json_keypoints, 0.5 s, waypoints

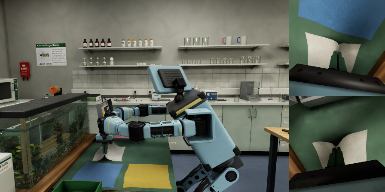R 655 -82 50, 0 2 -100, -100 -2 0, 2. L 650 97 51, 0 -1 -100, 100 2 0, 2. Base. Camera 310 1296 579, 6 -99 -12, -100 -6 -1
{"right": {"points": [654.7, -84.3, 170.2, 665.9, -82.2, 50.3, 644.1, -82.6, 50.2]}, "left": {"points": [649.8, 97.8, 171.5, 661.0, 96.8, 51.5, 638.9, 96.4, 51.5]}, "base": [0.0, 0.0, 0.000]}

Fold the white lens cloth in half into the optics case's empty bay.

{"right": {"points": [653.8, -84.0, 230.9, 664.1, -82.1, 111.0, 644.2, -82.9, 110.9]}, "left": {"points": [645.5, 98.5, 231.5, 657.2, 97.5, 111.4, 631.9, 96.5, 111.7]}}
